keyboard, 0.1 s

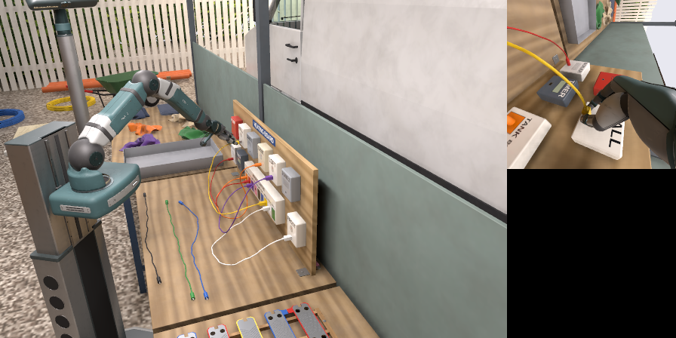R -117 678 1876, 75 65 11, -16 1 99, 3, tips 15 34 124, 16 60 125, 7 45 63. Base. Camera 964, -2 40 92, 100 4 0

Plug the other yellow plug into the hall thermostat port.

> d1 w1 x3
